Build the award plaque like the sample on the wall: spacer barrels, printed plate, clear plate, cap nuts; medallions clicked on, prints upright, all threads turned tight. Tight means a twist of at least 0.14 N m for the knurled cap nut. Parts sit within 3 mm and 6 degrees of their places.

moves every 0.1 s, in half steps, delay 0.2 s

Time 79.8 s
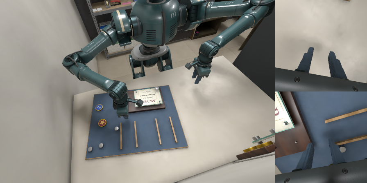C554 R472653321501600501506501400035e414599368 L575647372499600500494500600035e635567410

R453520451499484501500e503496497
R472512468497490500500
R489506488
R499502499500498500500
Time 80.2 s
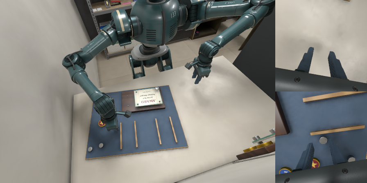C554 R459658309500600500519500402035e414599368 L575647372499600500494500600035e635567410

hold
hold
R501518501 L484500498500510500500
R503536500 L469502496500518500500
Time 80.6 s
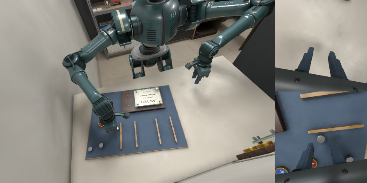C554 R459658308500600500521500402035e414599368 L575647372499600500494500600035e635567410

R500544500 L456504495500526500500
R500540500 L451504495500532500500
R500526500 L445502495500532500500
R500514500500500500465 L442502494500532500500
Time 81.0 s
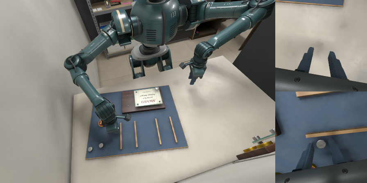C554 R459666308500600500521500402035e414601368 L567648371499600500510500599035e632567405

L445504495500534500500
L445504495499534501500
R499502501 L445504495499534501500
R499498501 L444504493500534500500e450500468
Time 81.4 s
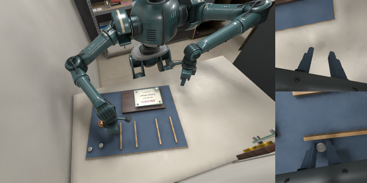C554 R459668308500600500521500402021e415602368 L553648370500600500538500593035e620569395

R499478501 L444504493500534500500
R503456503 L445504495499534501500
R518448519 L446502496499532501500
R535452539500498500500 L445504495500534500500
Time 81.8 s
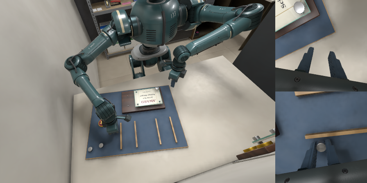C554 R459665308500600500521500402021e414602368 L542649369500600500558500581035e612569390

R550464558500496500500 L444504493500534500500
R559472568500494500500 L445504495500532500500
R565474574500494500500 L445504495500532500500
R566476575501494499500 L448502495499532501500
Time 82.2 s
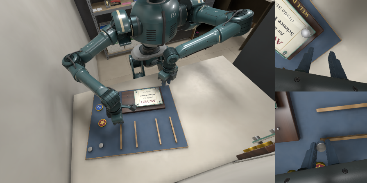C554 R468656318500600500523500403021e413599369 L530650368500600500577500564035e602571384

R566482575501494499500 L456502495499528501500
R565486571500494500500e519498482 L466502496500520500500
R551492556 L482502498500510500500
R536496540501498499500
